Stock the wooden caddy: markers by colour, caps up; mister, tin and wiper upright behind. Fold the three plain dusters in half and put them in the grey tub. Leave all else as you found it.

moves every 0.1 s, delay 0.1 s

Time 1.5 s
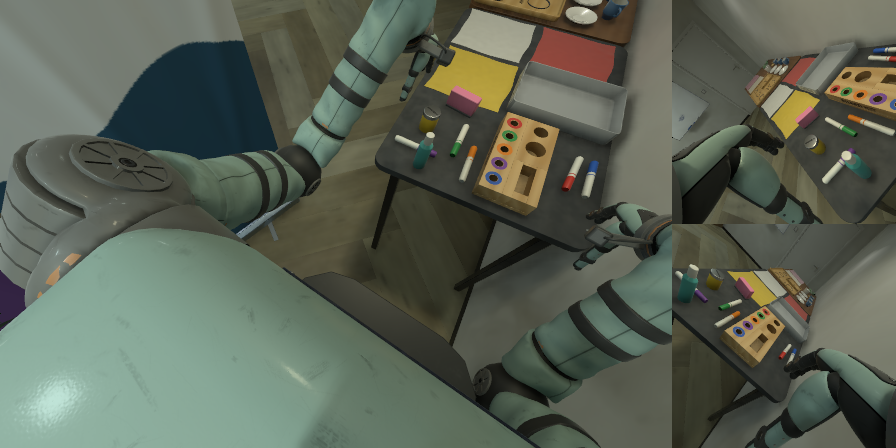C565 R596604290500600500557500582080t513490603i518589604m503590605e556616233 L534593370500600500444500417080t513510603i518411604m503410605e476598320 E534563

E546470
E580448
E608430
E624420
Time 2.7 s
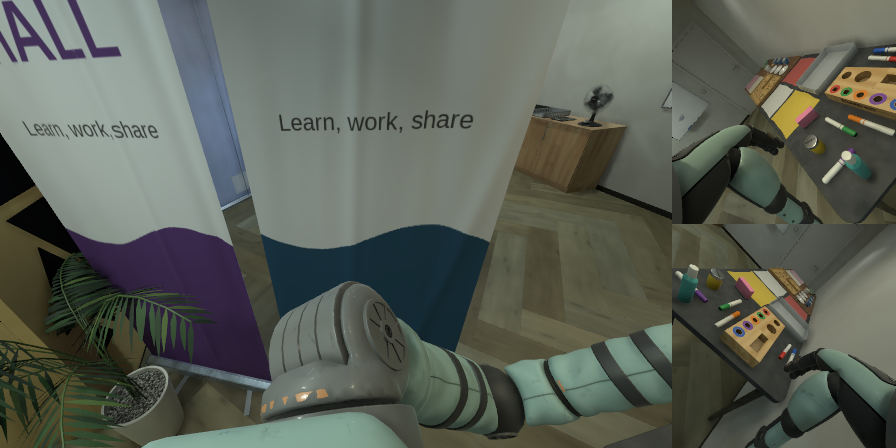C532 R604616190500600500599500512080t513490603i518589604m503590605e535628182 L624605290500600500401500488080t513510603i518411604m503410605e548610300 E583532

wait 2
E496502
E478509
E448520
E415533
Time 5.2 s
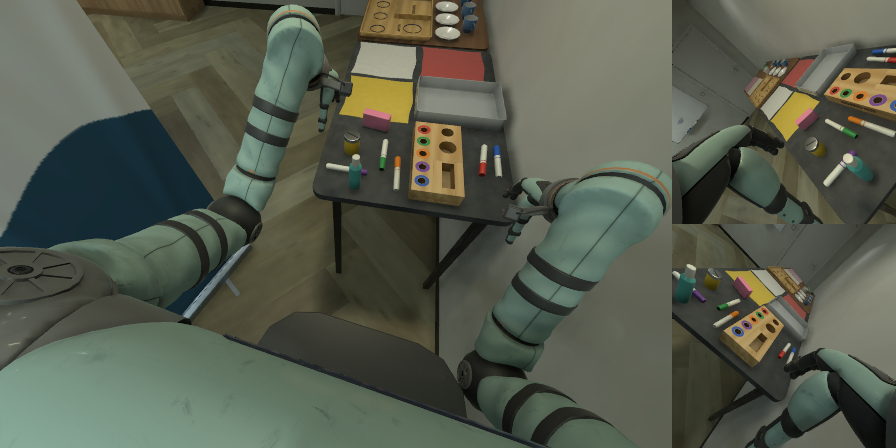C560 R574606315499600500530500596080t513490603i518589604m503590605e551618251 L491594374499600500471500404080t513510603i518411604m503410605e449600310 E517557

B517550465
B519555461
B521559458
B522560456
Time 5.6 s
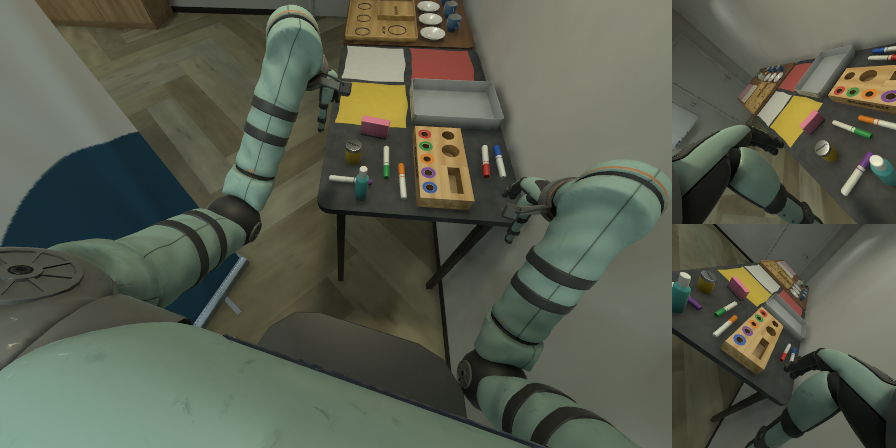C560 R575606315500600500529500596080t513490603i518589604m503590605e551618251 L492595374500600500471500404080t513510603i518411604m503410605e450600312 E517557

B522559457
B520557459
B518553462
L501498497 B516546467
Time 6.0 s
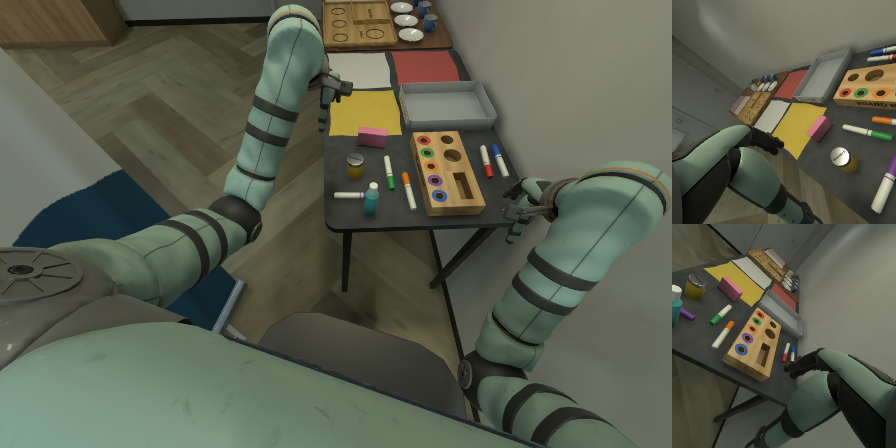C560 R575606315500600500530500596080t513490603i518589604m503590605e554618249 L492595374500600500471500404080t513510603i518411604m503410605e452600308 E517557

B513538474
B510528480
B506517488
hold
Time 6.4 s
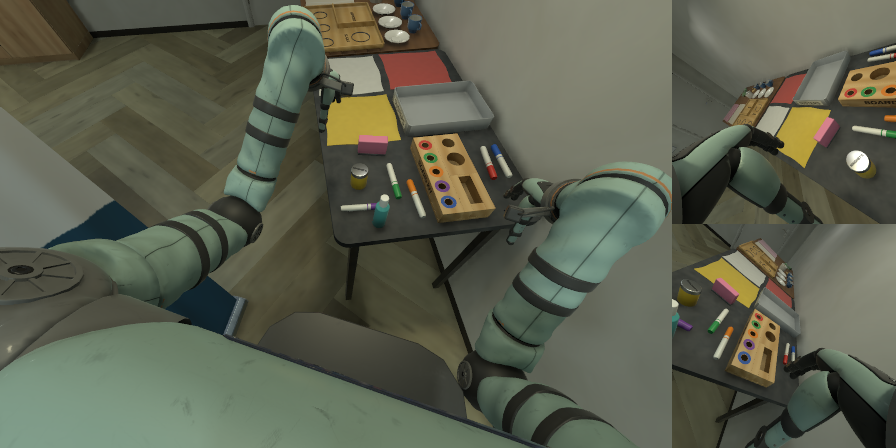C560 R576605314500600500530500596080t513490603i518589604m503590605e556618248 L493595373500600500471500404080t513510603i518411604m503410605e454600307 E517557

hold
hold
hold
hold
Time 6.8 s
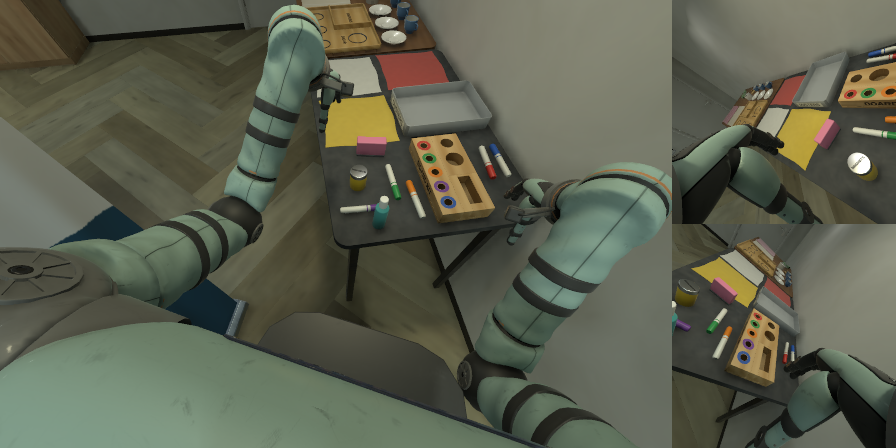C560 R575606315500600500530500596080t513490603i518589604m503590605e553618249 L492595373500600500470500404080t513510603i518411604m503410605e451600309 E517557

hold
hold
hold
hold
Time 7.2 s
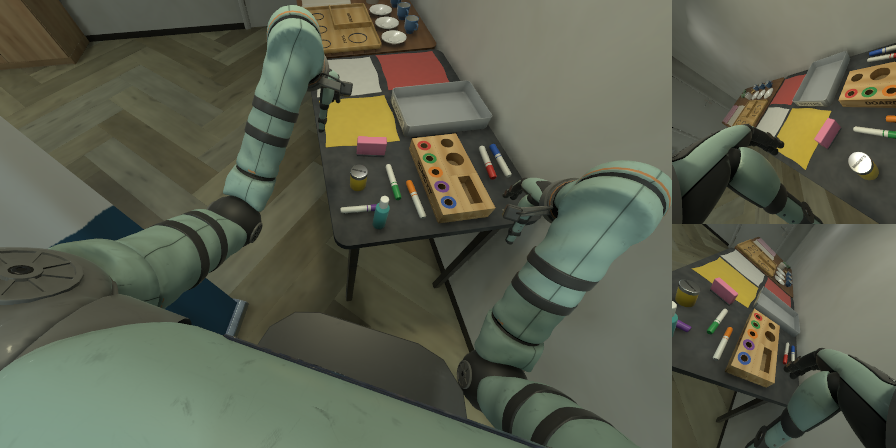C560 R575606315500600500530500596080t513490603i518589604m503590605e554618249 L492595374500600500471500404080t513510603i518411604m503410605e452600308 E517557

hold
B499501495
B499503486
B498505477
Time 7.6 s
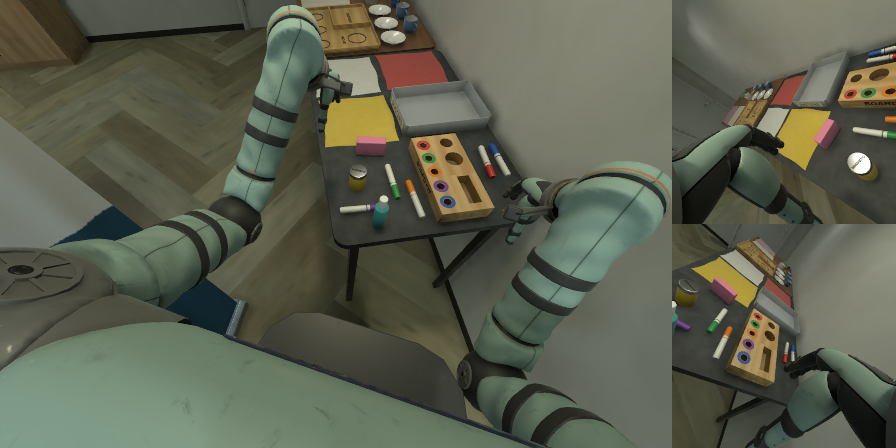C560 R575606315500600500530500596080t513490603i518589604m503590605e553618249 L492595374500600500471500404080t513510603i518411604m503410605e451600309 E517557

B497506469
B496508461
B495510453
B495511445
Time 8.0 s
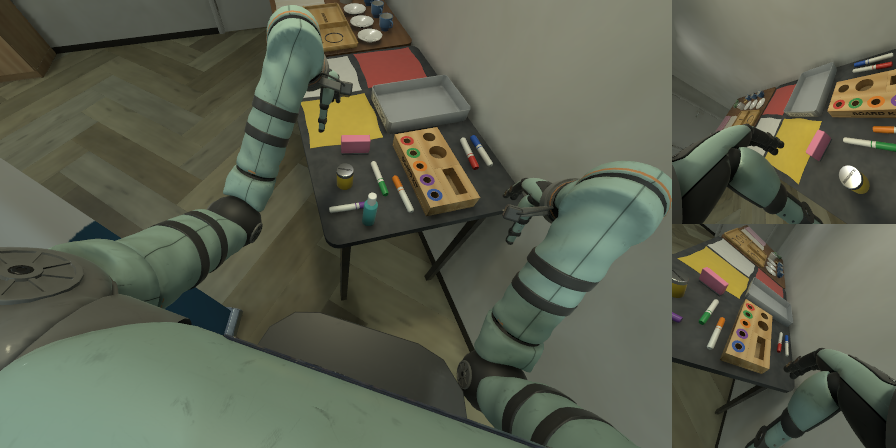C560 R575606315500600500530500596080t513490603i518589604m503590605e553618249 L492595373500600500471500404080t513510603i518411604m503410605e451600308 E517557

B494512439
B493513434
B493514428
B493515425
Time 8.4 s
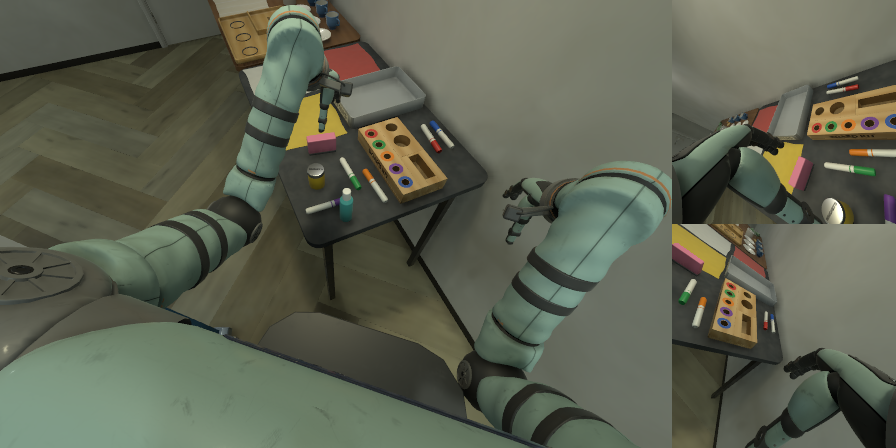C560 R575606315500600500530500596080t513490603i518589604m503590605e553618249 L492595373500600500471500404080t513510603i518411604m503410605e451600308 E517557

B493516422
B493517421
B493517420
B493516420
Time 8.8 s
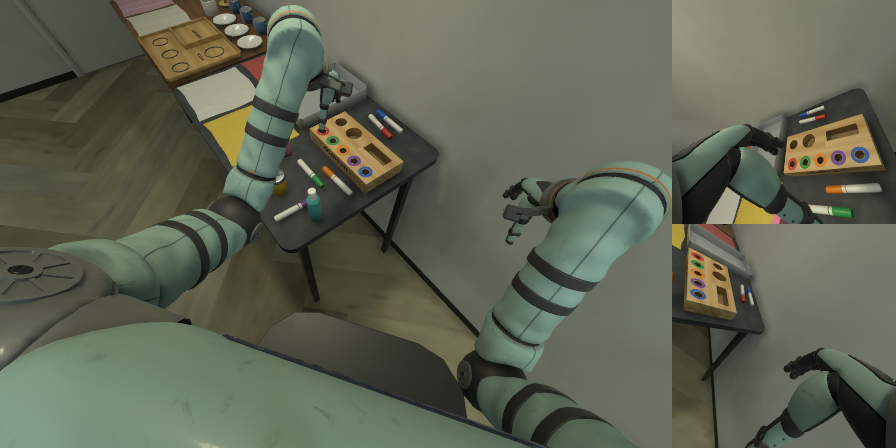C560 R575606315500600500530500596080t513490603i518589604m503590605e553618249 L492595374500600500471500404080t513510603i518411604m503410605e451600309 E517557

B493516422
B493515425
B493514427
B493514432
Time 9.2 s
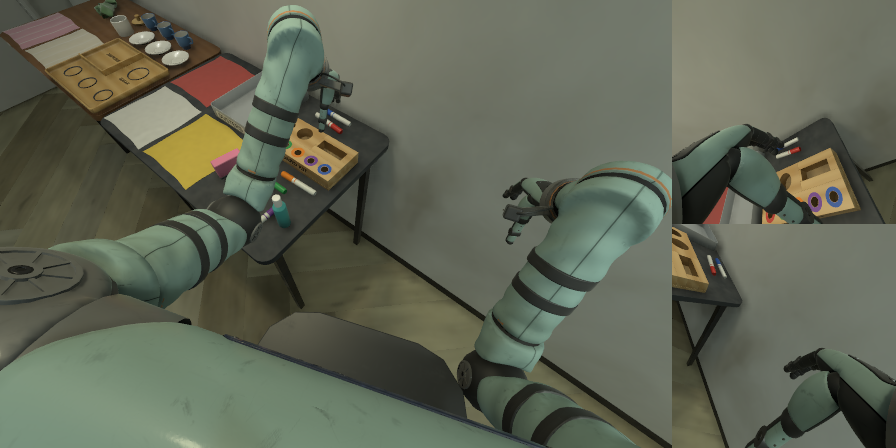C560 R575606315500600500530500596080t513490603i518589604m503590605e554618249 L492595374500600500471500404080t513510603i518411604m503410605e452600309 E517557

B494513438
B495511444
B495510450
B496509458
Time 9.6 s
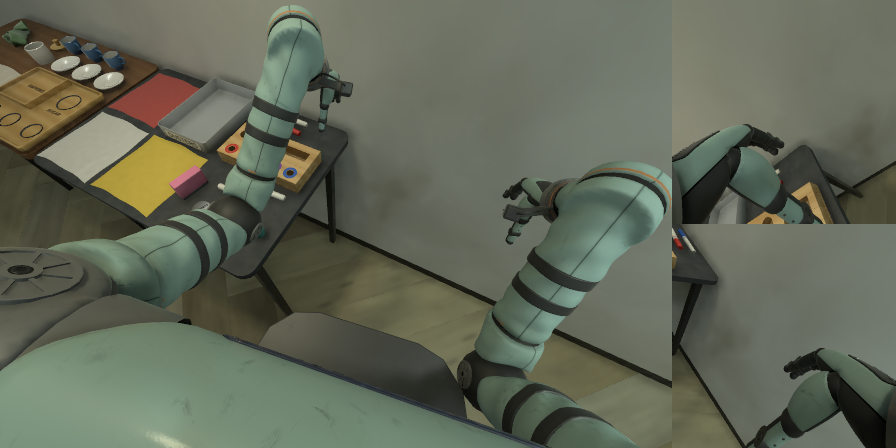C560 R575606315500600500530500596080t513490603i518589604m503590605e554618249 L492595374500600500471500404080t513510603i518411604m503410605e452600309 E517557

B497507466
B497505475
B498503484
B499502493
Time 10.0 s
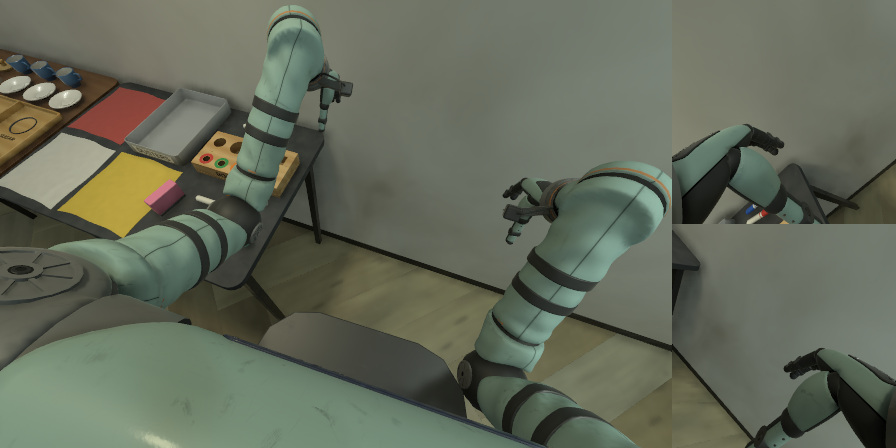C560 R575606315500600500530500596080t513490603i518589604m503590605e554618249 L492595374500600500471500404080t513510603i518411604m503410605e452600308 E517557

B500507498
B500519500
B500534499
B500546499
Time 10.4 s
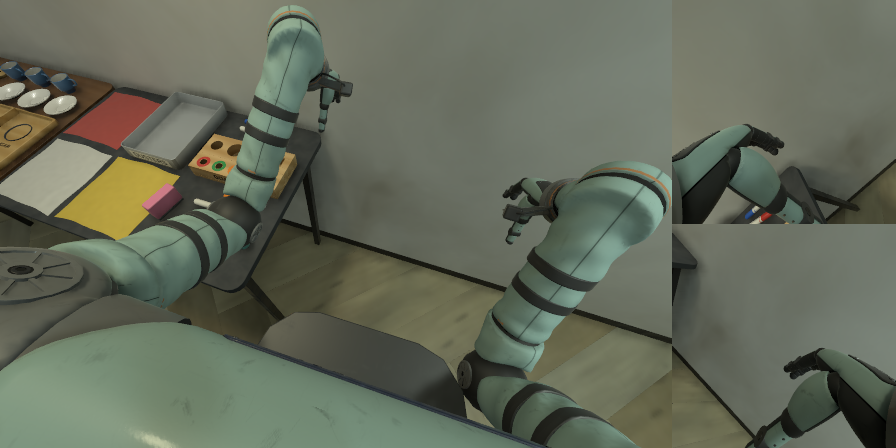C560 R574606315499600500530500596080t513490603i518589604m503590605e551618250 L491595374499600500471500404080t513510603i518411604m503410605e449600309 E517557

B500552499
B500552499
B500547499
B501536499
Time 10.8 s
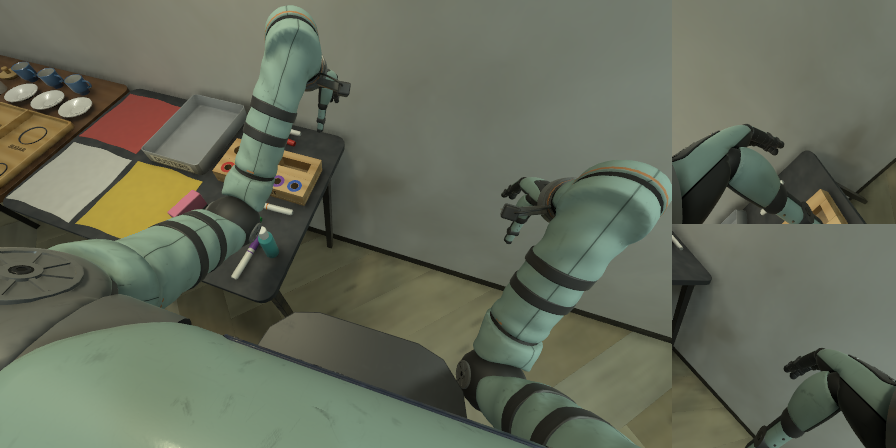C560 R575605315501600500529500596080t513490603i518589604m503590605e555618249 L492595374501600500471500404080t513510603i518411604m503410605e453600308 E517557

B501521499
hold
hold
hold
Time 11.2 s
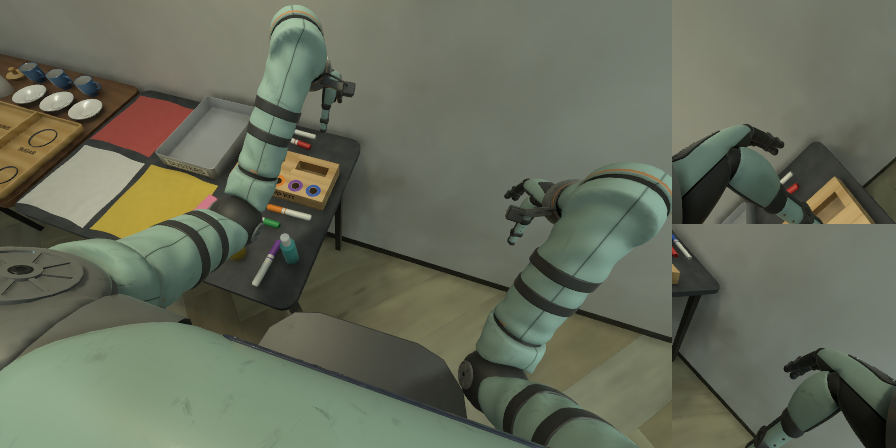C560 R577606314500600500530500596080t513490603i518589604m503590605e556618248 L494595373500600500470500404080t513510603i518411604m503410605e454600308 E517557

hold
hold
hold
hold
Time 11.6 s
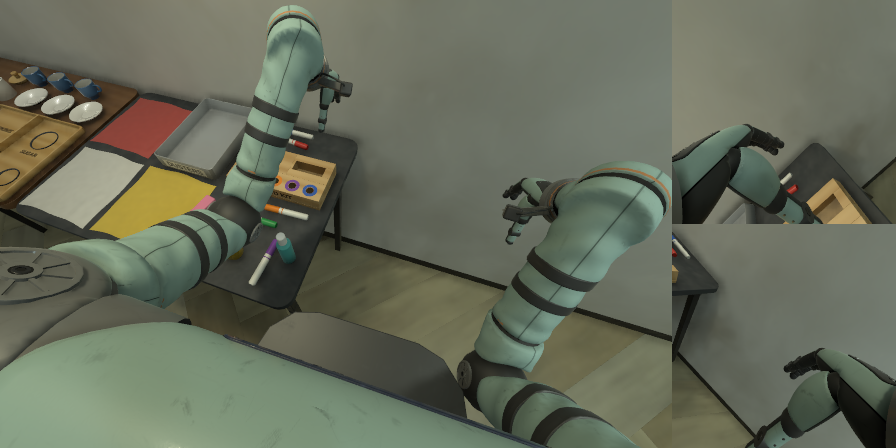C560 R575606315500600500530500596080t513490603i518589604m503590605e553618249 L492595374500600500471500404080t513510603i518411604m503410605e451600309 E517557

hold
hold
B499504501
B498515504
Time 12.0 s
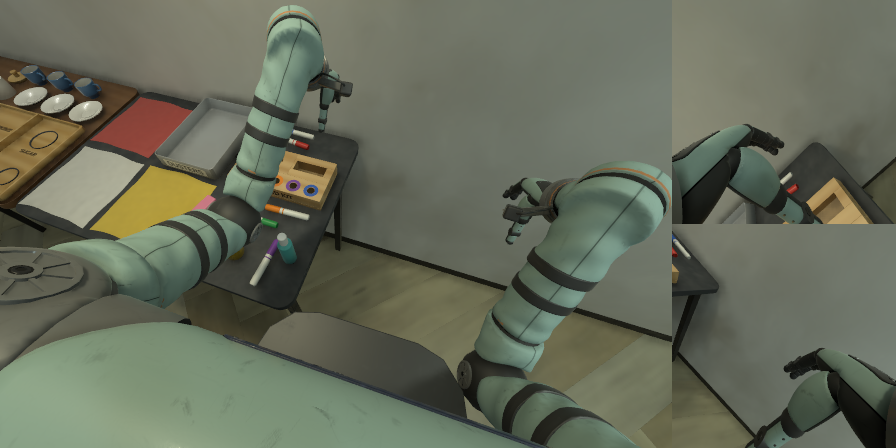C560 R575606315500600500530500596080t513490603i518589604m503590605e553618249 L492595374500600500471500404080t513510603i518411604m503410605e451600309 E517557

B496529508
B494537510
B494536510
B496525507
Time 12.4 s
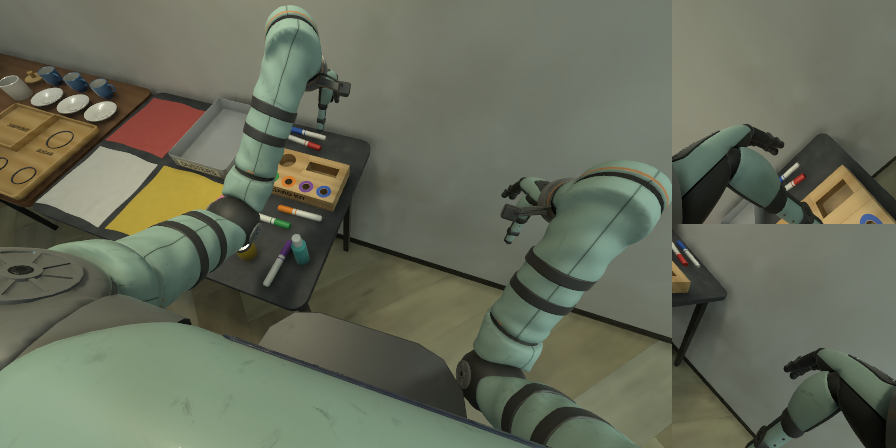C560 R573606315499600500530500596080t513490603i518589604m503590605e548618250 L491595374499600500471500404080t513510603i518411604m503410605e445600309 E517557

hold
hold
hold
hold
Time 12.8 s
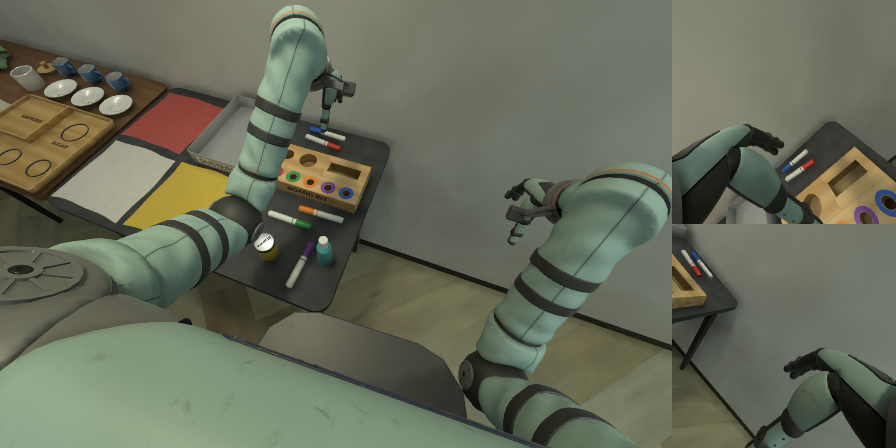C560 R577605314500600500530500596080t513490603i518589604m503590605e557618248 L494595373500600500470500404080t513510603i518411604m503410605e455600308 E517557

hold
hold
hold
hold
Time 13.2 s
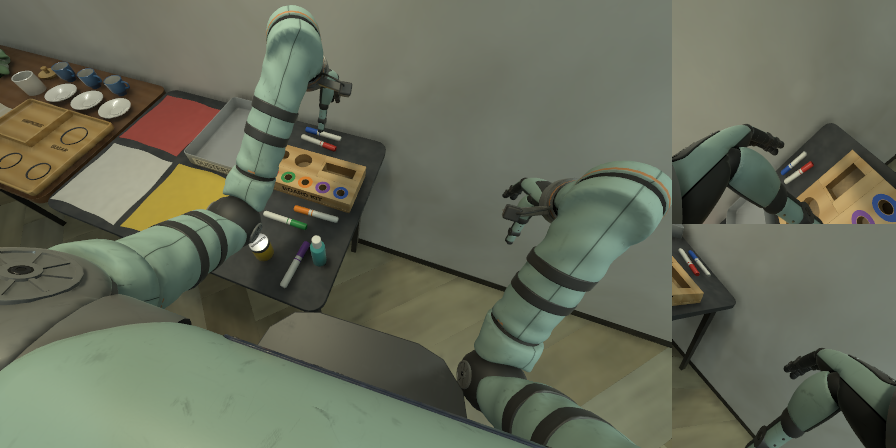C560 R575606315500600500530500596080t513490603i518589604m503590605e552618249 L492595374500600500471500404080t513510603i518411604m503410605e450600309 E517557

hold
hold
B500502500
B500509500
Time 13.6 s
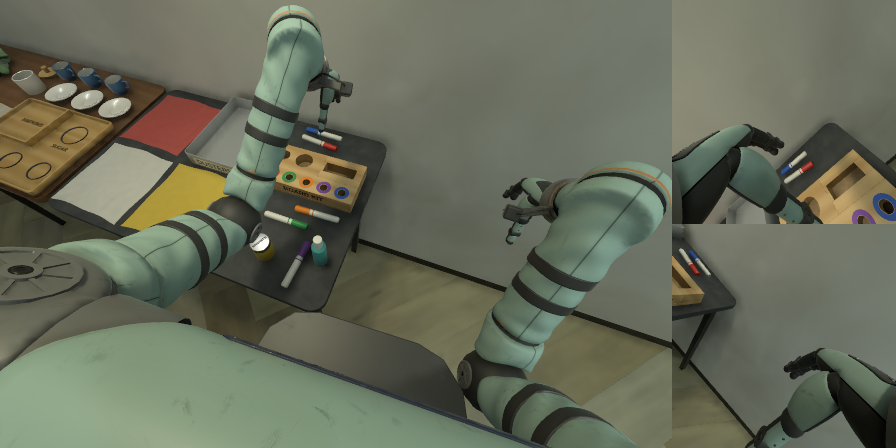C560 R575606315500600500530500596080t513490603i518589604m503590605e553618249 L492595374500600500471500404080t513510603i518411604m503410605e451600309 E517557

B500519500
B500529500
B500539500
B500548499
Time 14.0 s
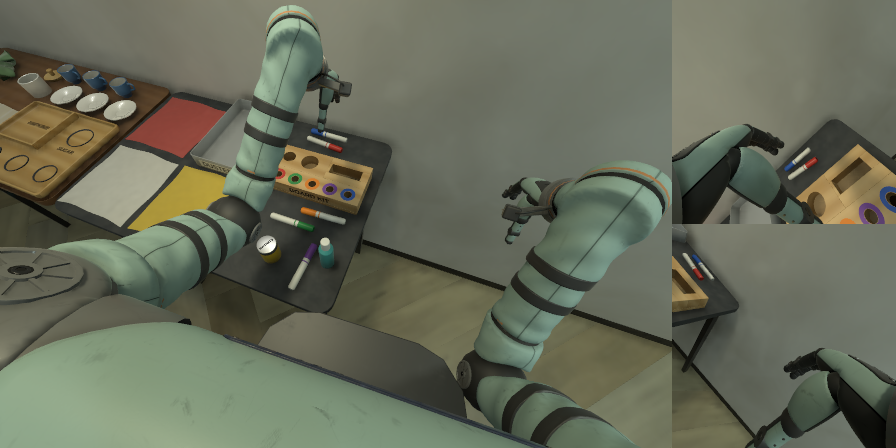C560 R574606315499600500530500596080t513490603i518589604m503590605e551618250 L491595374499600500471500404080t513510603i518411604m503410605e449600309 E517557

B500555499
B500560500
B500563500
B501565499
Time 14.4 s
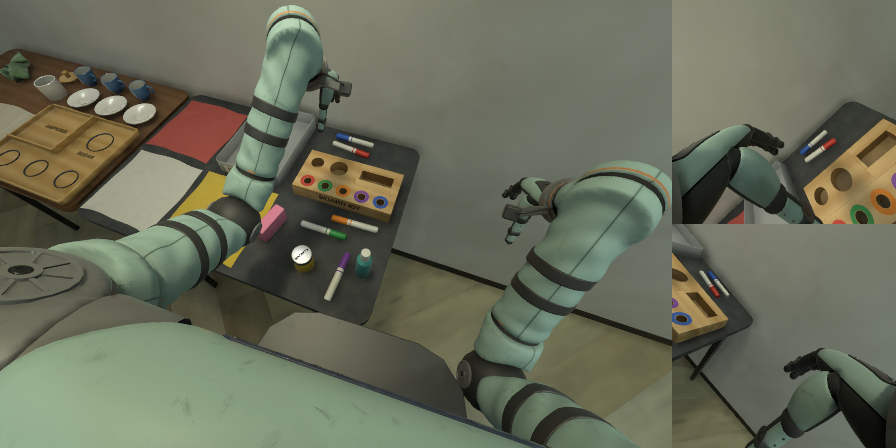C560 R575606315500600500529500596080t513490603i518589604m503590605e553618249 L492595374500600500471500404080t513510603i518411604m503410605e451600309 E517557

B501565499
B500562500
B500558500
B500551500
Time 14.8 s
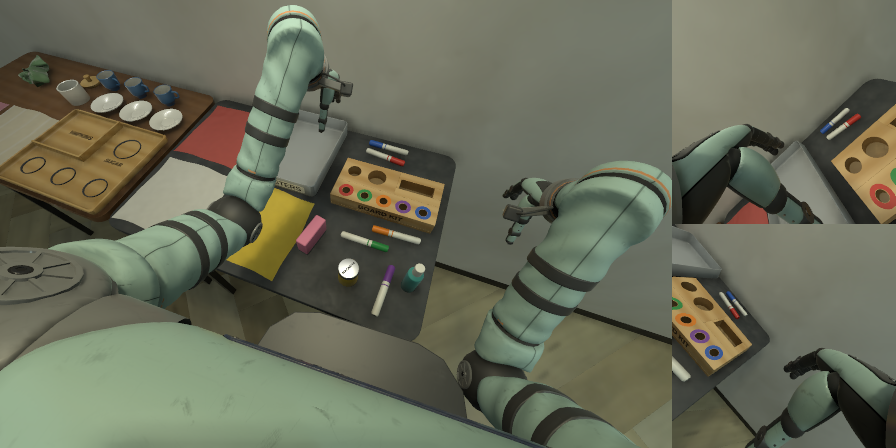C560 R575606315500600500530500596080t513490603i518589604m503590605e554618249 L492595373500600500471500404080t513510603i518411604m503410605e452600308 E517557

B500544500
B500535499
B500524499
B500513500
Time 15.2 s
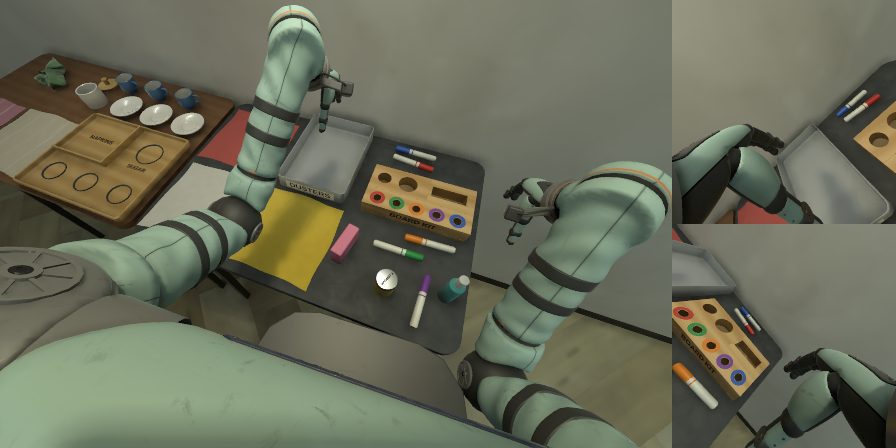C560 R576605314500600500530500596080t513490603i518589604m503590605e555618248 L493595373500600500471500404080t513510603i518411604m503410605e454600308 E517557

hold
hold
hold
hold
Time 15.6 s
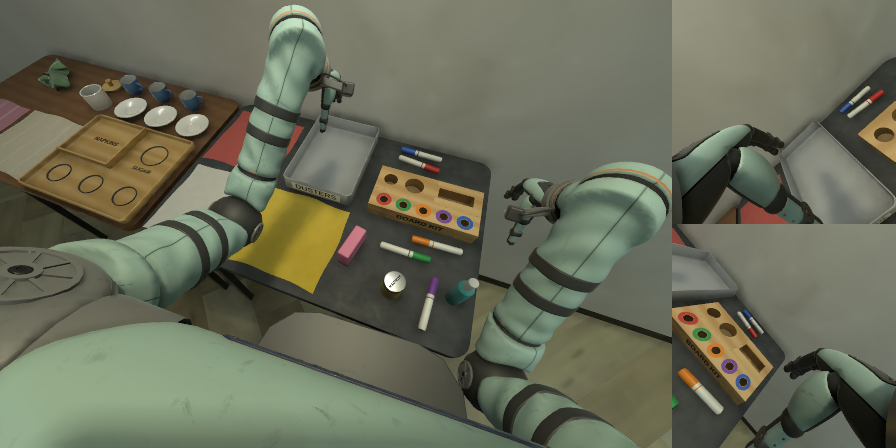C560 R576606315500600500530500596080t513490603i518589604m503590605e554618249 L493595373500600500470500404080t513510603i518411604m503410605e452600308 E517557

hold
hold
hold
hold
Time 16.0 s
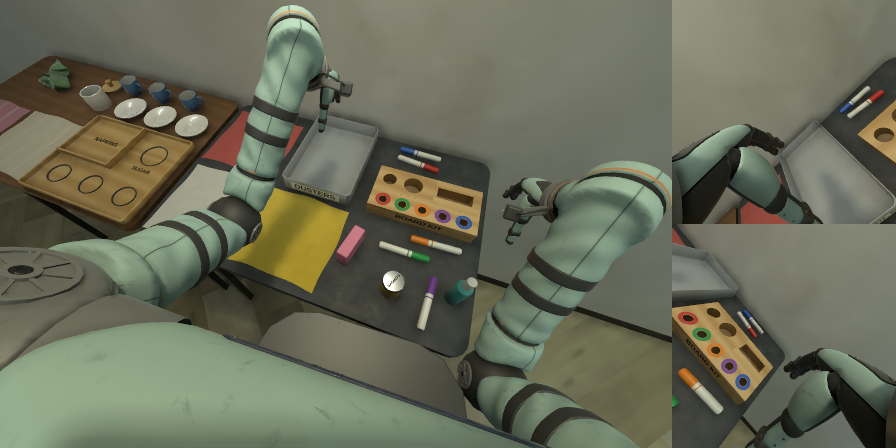C560 R575606315500600500530500596080t513490603i518589604m503590605e554618249 L492595374500600500471500404080t513510603i518411604m503410605e452600309 E517557

hold
L505501495500500499500t500495501i500505501m500505500e495500500
L510505491499500498500t500490501i500510501m500511500e491502500
L514509487499500497500t500489501i500512501m500512500e492504498
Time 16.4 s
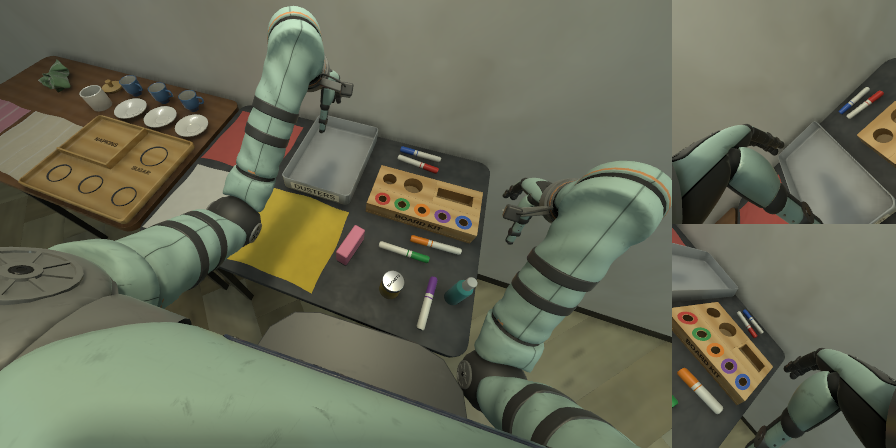C560 R575606315500600500530500596080t513490603i518589604m503590605e553618249 L492595373500600500471500404080t513510603i518411604m503411605e451600308 E517557

L518511484499500495500t500487500i500512500m500512500e492505497
L523513481498501494500t500489500i500511500m500512500e496507493
L527516479498501494500t500489500i500511500m500512500e497507492
L530518477498501494500t500495500i500502500m500502500e497507493
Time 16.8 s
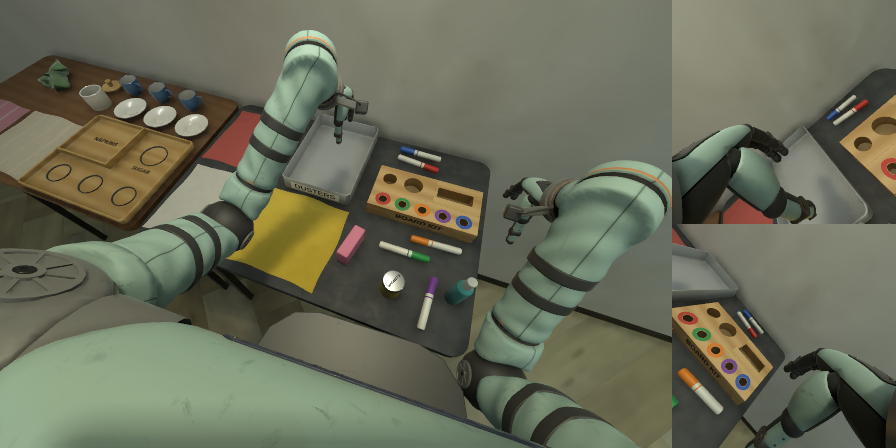C560 R575606315500600500530500596080t513490603i518589604m503590605e554618249 L501601366507600498470500405055t513495605i518428606m503427605e448603306 E517557

L530518476498501493500t501484498i500509499m500505499e501509490
L530518476497500492500t500497500i500503500m500503500e500508491
L530518476497500493500t500493499i500506499m500505499e498505494
L529519476498501493500t499504500i500499500m500502500e500505493
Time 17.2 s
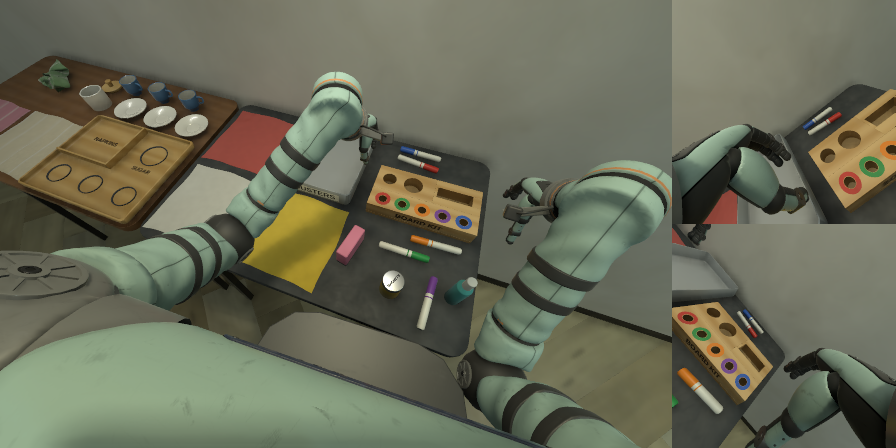C560 R575606315500600500530500596080t513490603i518589604m503590605e553618249 L515609356517598495470500405035t513483604i518436605m504434605e448606303 E517557

L529519476498501493500e499503496
L530518476498501493500e500502497
L530518476498501493500e501500500
L530519476498500493500e503501499
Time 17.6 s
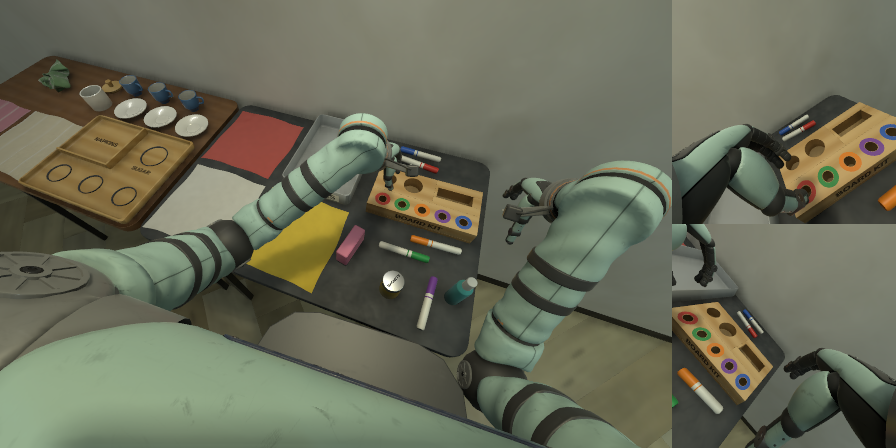C560 R575606315500600500530500596080t513490603i518589604m503590605e554618249 L529619346526596491469500405037t512486604i518436605m504436605e448608301 E517557

L529519477498500493500e503499501
L527520478498501494500e504498502
L525522481498501494500e505497503
L521524484498500495500e506500499
